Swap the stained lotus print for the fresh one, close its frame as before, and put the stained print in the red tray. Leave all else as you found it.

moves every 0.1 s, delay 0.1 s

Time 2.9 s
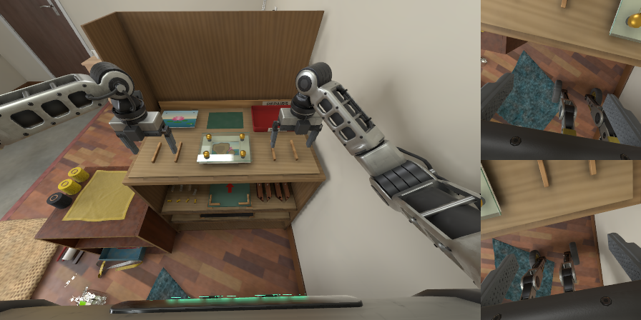C551 R540596345500600500600500502110e579569290 L432593335500600500600500502110e386539279

hold
B500500503
B500500512
B500500524
R499500500 B500500535
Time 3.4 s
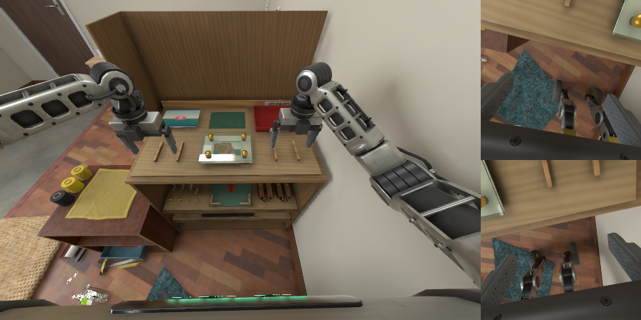C551 R540596345500600500600500502110e580569289 L432593335500600500600500502110e386539280

L499500499 B500500546
R499500500 L499500499 B500500556
B500500564
R499500500 L499500500 B500500570
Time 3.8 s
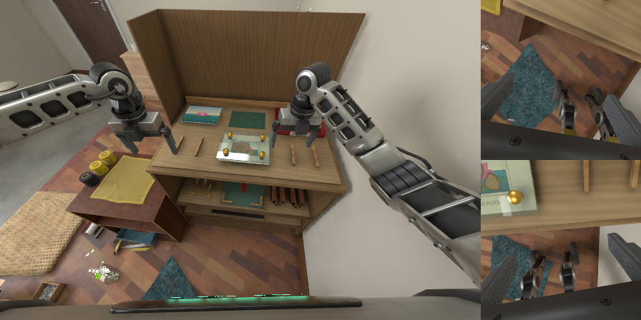C551 R540597345500600500600500502110e581569288 L432593334500600500600500502110e387539282

R499500500 B500500575
B500500578
B500500579
B500500578
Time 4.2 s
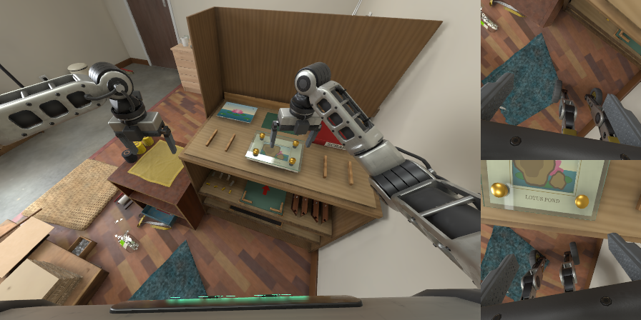C551 R540597345500600500600500502110e581569288 L431593334500600500600500502110e387539282

B500500575
B500500570
B500500564
B500500557
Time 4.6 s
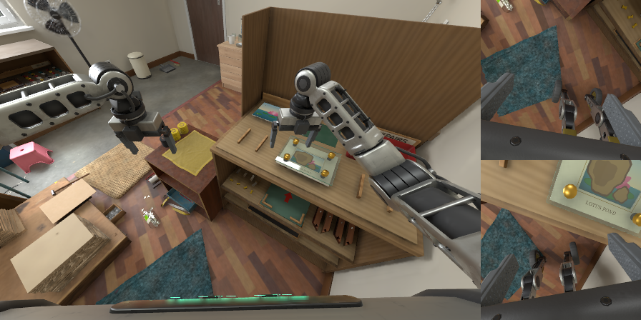C551 R540597345500600500600500502110e581569288 L431593334500600500600500502110e387539282

B500500548
R501500500 B500500537
L501500500 B500500525
B500500513
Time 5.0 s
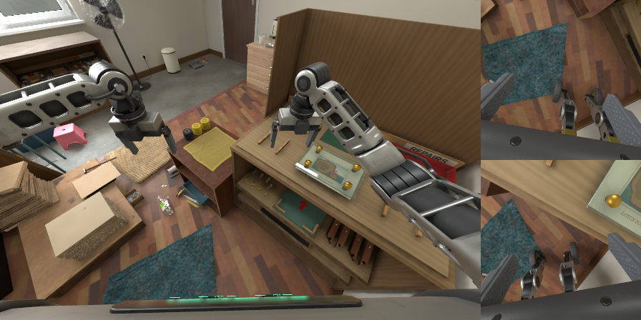C551 R540596345500600500600500502110e580569290 L432593334500600500600500502110e386539280

R502500500 L502500501 B504500504
L501500501 B514500500
B528500499
B542500500
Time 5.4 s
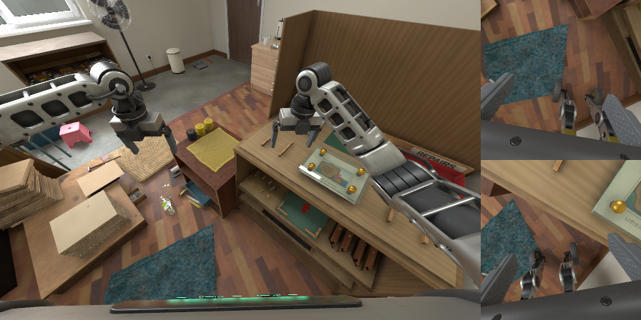C551 R540596345500600501600500502110e579569290 L432593335500600500600500502110e385539279

B553500500
B559500500
B560500500
B557500500
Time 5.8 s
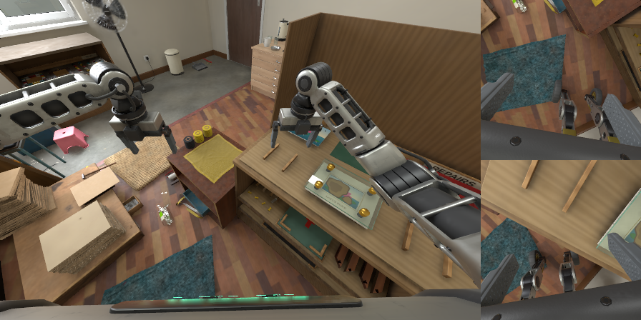C551 R540597345500600500600500501110e579569287 L432593335500600500600500502110e386539276

B550500500
B539500500
B525500500
B510500499
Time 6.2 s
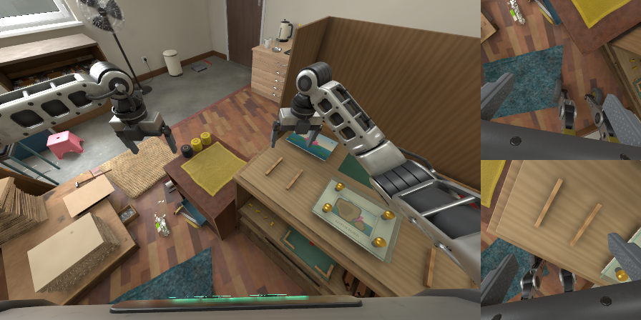C551 R540597344500600500600500502110e579569288 L432593334500600500600500502110e386539277

B500500494
B498500484
B499500472
R501501501 L501501501 B500500461
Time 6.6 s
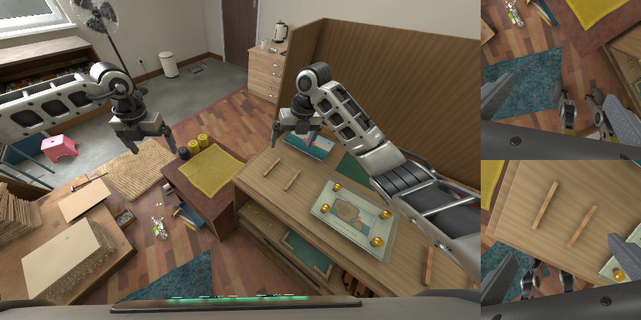C551 R540596345500600500600500502110e579569292 L432593335500600500600500502110e385539279

B501500451
L501499500 B501500442
R501500500 L501500501 B501500435
B500500429
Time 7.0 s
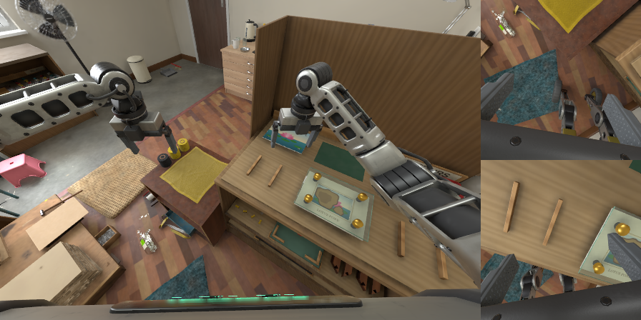C551 R541596345500600500600500501110e578569292 L432593335500600500600500502110e384539277

L501500500 B500500424
R500500499 B500500421
B500500421
B500500422
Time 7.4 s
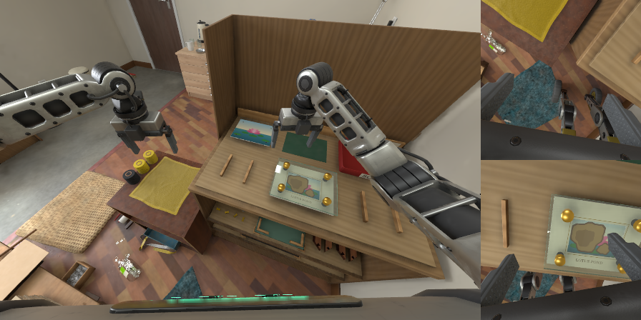C551 R541596344500600500600500502110e577569292 L432593335500600500600500502110e384539276

B500500424
B500500428
B500500435
B500500443
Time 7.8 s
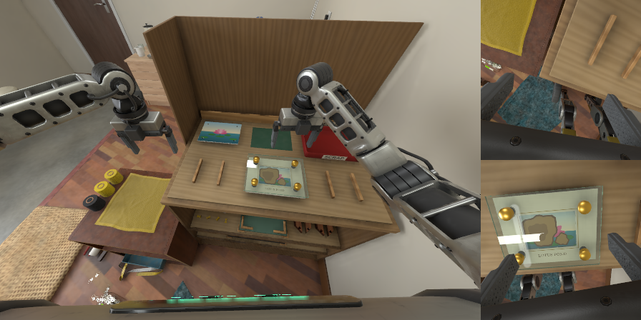C551 R541596344500600500600500502110e578569292 L432593335500600500600500502110e384539277

B500500451
L499500500 B500500461
R499500500 L499500499 B500500472
B500500483
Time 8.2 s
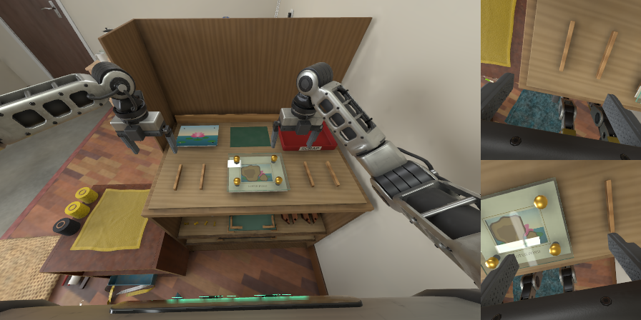C551 R541597344500600500600500502110e579569291 L432593335500600500600500502110e385539278

R498500501 L499500499
L499500500
hold
hold
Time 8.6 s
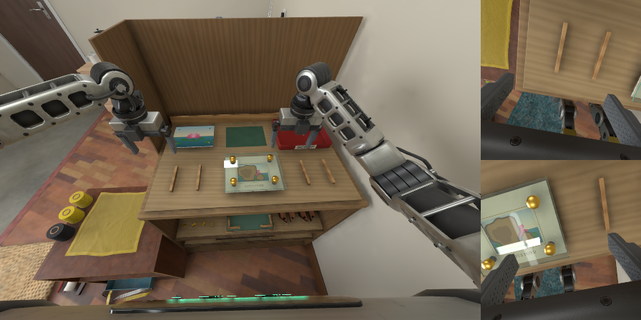C551 R540597345500600500600500502110e579569290 L432593335500600500600500502110e386539279

hold
R500501500 L500501500
R500506500e500506500 L500506500e500506500
R500514500e500514500 L500514500e500514500
R500522500e500521499 L500522500e500521500
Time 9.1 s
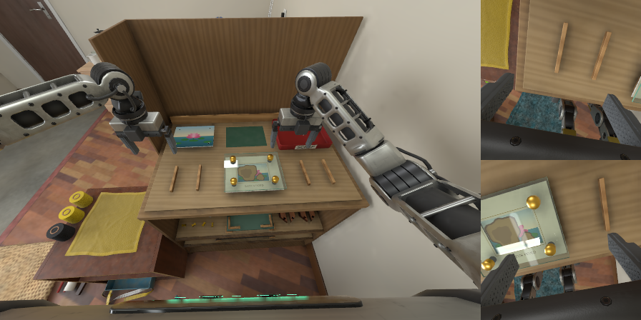C551 R540597345500600500600500502110e579569290 L432593335500600500600500502110e386539279

R500526500e500523498 L500526500e500523500
R500524500e500522499 L500523500e500522500
R500522500e500521500 L500522500e500521500
R500521500e500521500 L500521500e500521500
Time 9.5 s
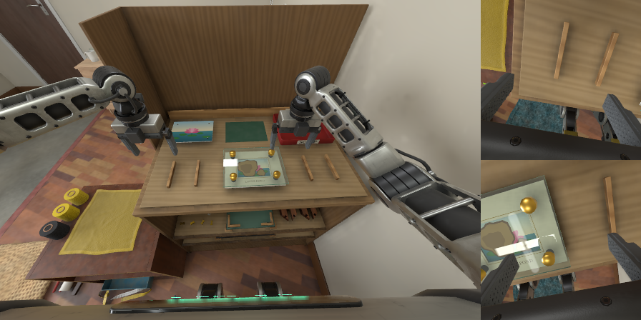C551 R540598345500600500600500502110e579570290 L432595335500600500600500502110e386540279

R500520500e500520500 L500520500e500520500
R500517500e500519501 L500517500e500519500
R500510500e500515502 L500510500e500515501
hold
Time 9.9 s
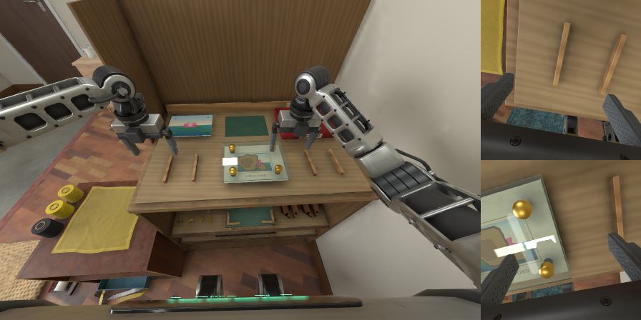C551 R540598345500600500600500502110e579570290 L432594335500600500600500502110e386540279

hold
L500500500
hold
hold
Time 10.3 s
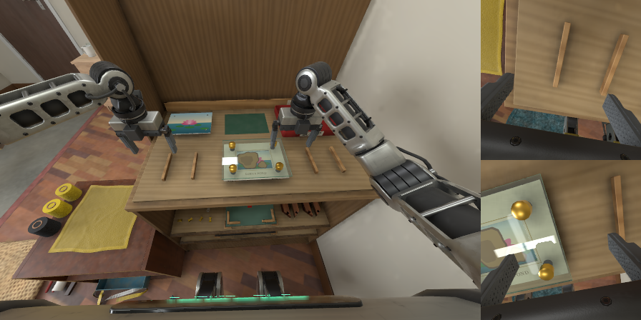C551 R540596345500600500600500501110e579569290 L432593335500600500600500502110e386539279

R498499497500508500460e502499500 L510500503500503500460
R496498494500517500460e503498500 L522499507500506500460
R494496491500529500460e505496500 L536498513500510500460
R493494488500539500472e507494501 L548497517500513500465
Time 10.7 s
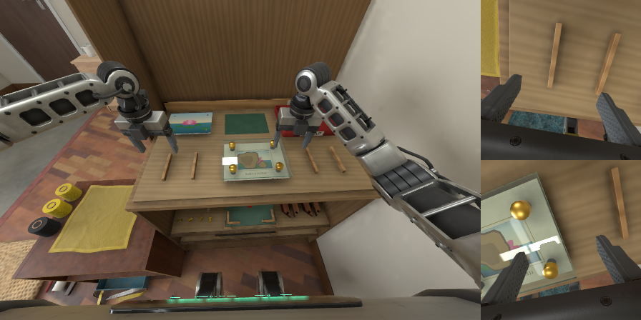C551 R539596343500600500599500490070e580569290 L436593336500600500600500497077e388540282

R491493486500545500500e508493501 L556496520500515500500
R490493485499548500500e506493502 L559496520500516500500
R490492485500549501500e505493502 L559496521500517500500
R490492485500549500500e505494502 L558496520501517500500
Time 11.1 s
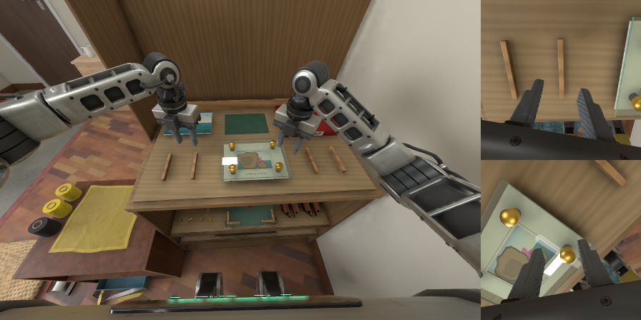C551 R535593338500600500574500433042e582566291 L459591344500600499597500476042e405540296

R490493485500547500500e504493503 L556496519501516500500
R491493487499543500500e503494503 L552497518500514500500
R494495490500533501500e502495502 L540497514500511499500
R496497493500522500500e501497501 L527498509501507499500
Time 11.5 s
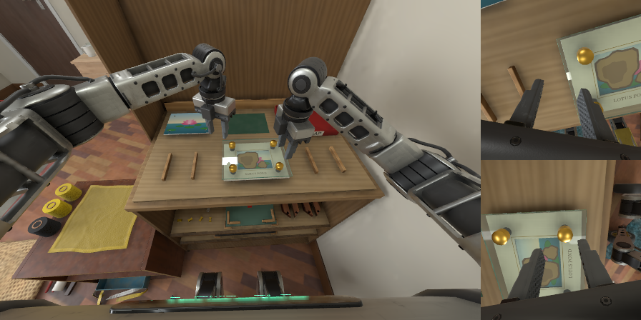C551 R531590332500600500516500401042e584563292 L483589352499600499589500454042e429538305

R497498497500512500500e500499500 L512499505
R498499499 L503500502500501500500
hold
hold
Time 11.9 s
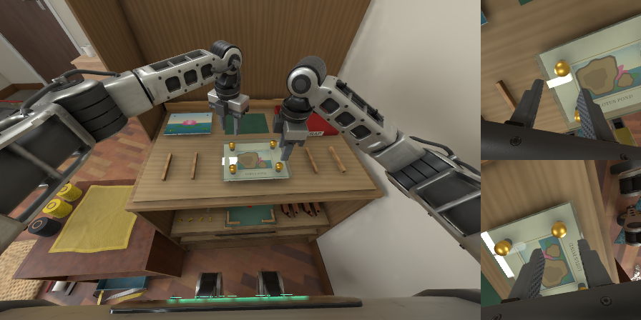C551 R530589330500600500494500400042e584563292 L490589355500600499586500449042e437537306

hold
R501512501500499500500e505499498 L501512501501499500500
R502525502e510497496 L502525502
R502535502500499500500e512497495 L503535501500499500500
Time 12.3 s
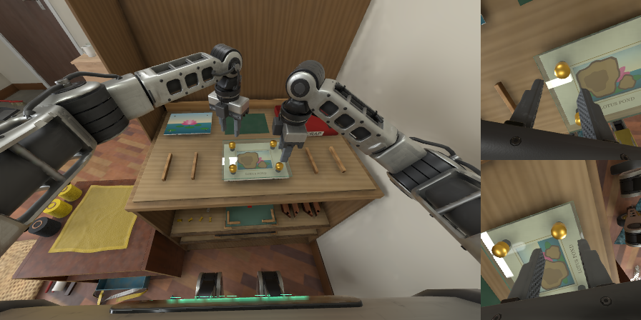C551 R530592330500600500495500400042e585563292 L490592355500600500586500449042e437538306

R502537501500499500500e509501494 L502537501
R501531500e504505494 L500532500500499500500
R500522500 L500522501
R500511500 L500511500
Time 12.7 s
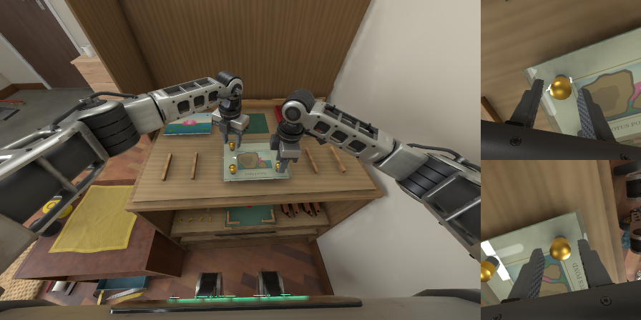C551 R531606330500600500496500400042e589563289 L490607355500600500587500450042e439545305

R500504500 L500504500
hold
hold
R500499500500500500460 L500500500500500500460
R500499500500500500460 L500500500500500500460
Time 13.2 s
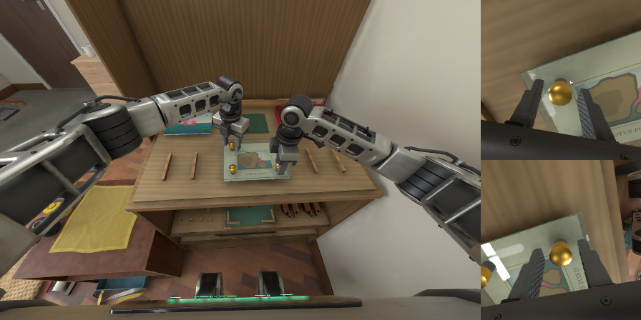C551 R531608330500600500496500400042e589564289 L491608355500600500587500450042e440546305

R500500500500500500466 L500500500500500500462
hold
R500500500500495500500 L500500500500495500500
R500500500500486500500 L500500500500486500500
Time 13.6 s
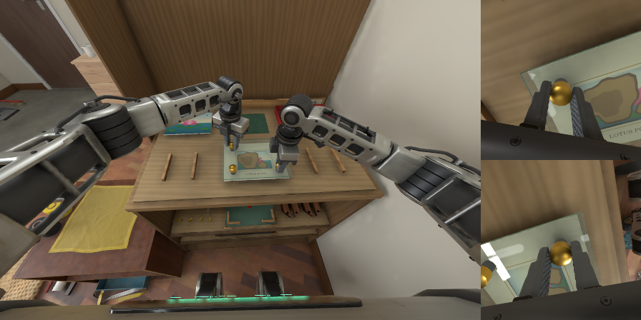C551 R531608330500600500496500400025e589564289 L491608355500600500587500450025e440546305

R500500500500470500500 L500500500500471500500
R500500500500453500500 L500500500500453500500
R500500500500443500500 L500499500500443500500
R500500500499440500500 L500499500500440500500
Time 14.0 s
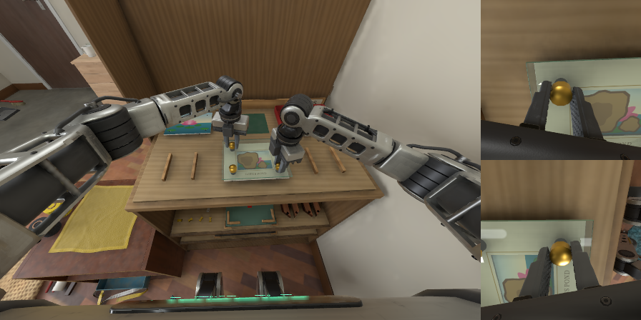C551 R531608330500600500537500407025e589562289 L491608355500600500599500489025e440546304

R500500500499439500500e504487505 L500499500500439500500
R500500500500439500500 L500499500500439500500
R500500500500439500500 L500499500500439500500
R500500500500439500500 L500499500500439500500
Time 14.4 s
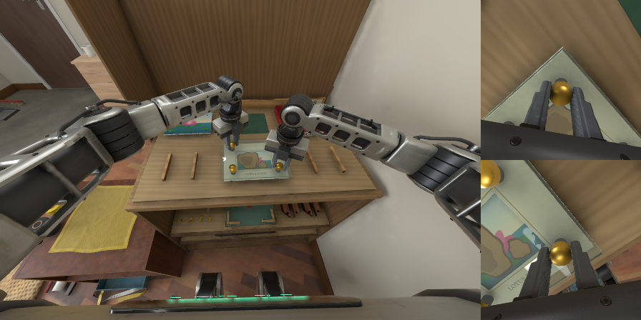C551 R531608330500600500595500470025e591557291 L491608355500600500571500570025e440548304

R500500500500439500500 L500499500500439500500e501507498
R500500500499439500500 L500499500500439500500
R500500500499439500500 L499499500500439500500
R500500500500439500500e502489503 L500499500500439500500
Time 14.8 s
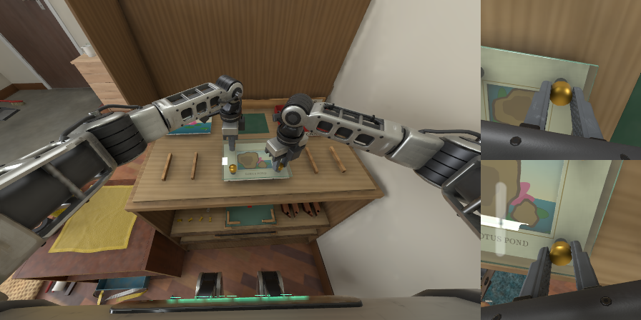C551 R531608330500600500583500556025e592554292 L491608355500600500490500599025e441550303

R500500500500439500500 L500499500500439500500
R500500500500439500500 L500499500500439500500
R500500500500439500500 L500499500500439500500
R500500500500439500500 L500499499500439500500
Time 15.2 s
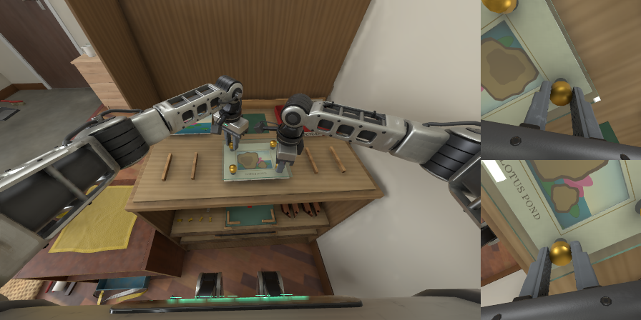C551 R531608330500600500508500600025e593550293 L491608355500600500416500554025e441552303

R500500500499439500500 L500499499500439500500
R500500500499439500500 L500499500500439500500e504509497
R500500500500440500500e501490503 L500499500499439500500
R500500500500440500500 L500499500500439500500
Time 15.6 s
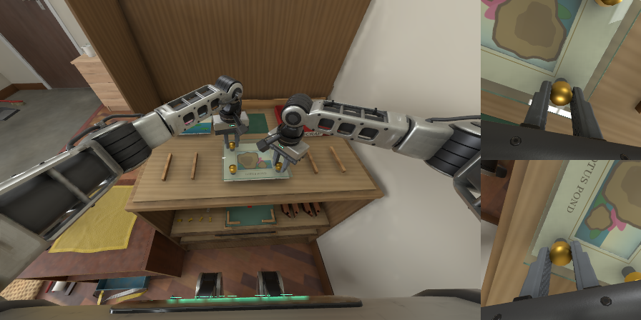C551 R531608330500600500427500568025e593548294 L490608355500600500405500468025e442555302

R500500500500439500500 L500499500500439500500
R500500500500439500500 L501499500500439500500
R500500500500439500500 L501499500500439500500
R500500500500439500500 L501500500500439500500
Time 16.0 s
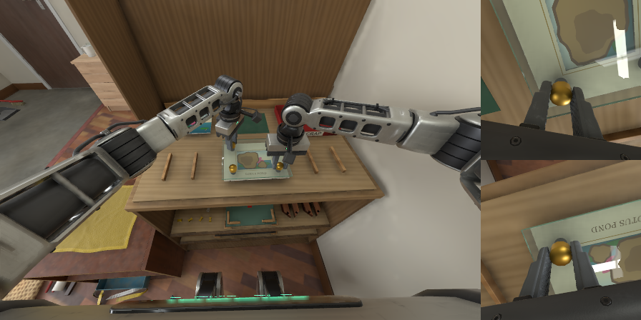C551 R531608330500600500401500486025e593544295 L490608355500600500466500406025e443557301

R500500500500452500500 L501500500500453500500
R500500500500476500500 L501500500500477500500
L501500500500494500500
hold
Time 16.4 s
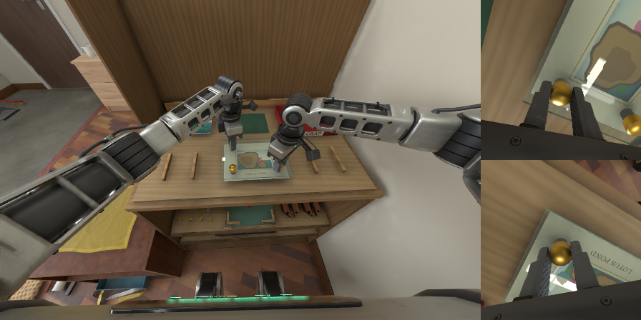C551 R531608330500600500430500429025e593543295 L490608355500600500530500405025e445559300

hold
R500500500500509500511 L501500500500510500511
R500500500500521500500 L501500500500522500500
R500500500500538500500e500500500 L500500500500539500500
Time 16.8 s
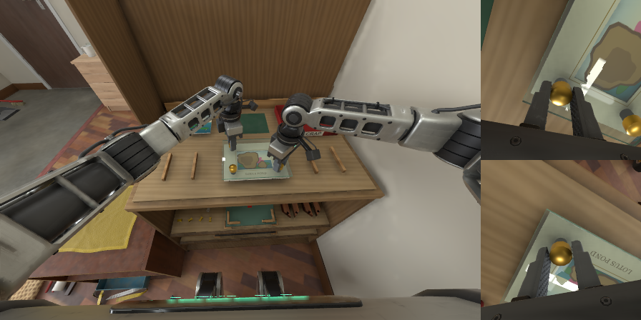C551 R531608330500600500427500432036e593543295 L491608355500600500526500403033e445559300

R500500500500553500500 L499500500500552500500
R500500500500560500500 L499500500500559500500
R500500500500561500500 L500500500500561500500
R500500500500561500500 L500500500500561500500
